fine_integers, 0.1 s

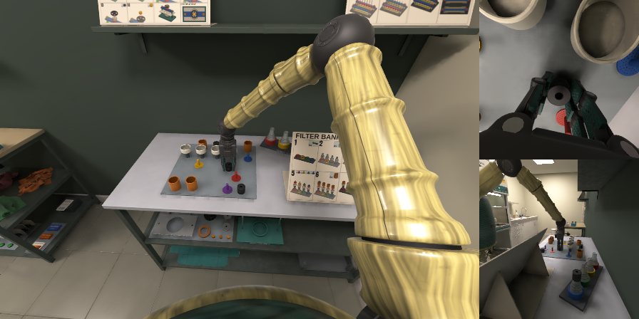R 805 -115 33, 0 0 -100, -20 -98 0, 34. Base. Head -13 40. Camera 133 -19 644, 75 -17 -64, -22 -98 0
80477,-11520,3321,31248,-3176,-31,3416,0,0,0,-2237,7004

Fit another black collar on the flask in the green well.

80497,-11545,3391,31248,-3184,-35,2711,0,1,0,-2235,7004
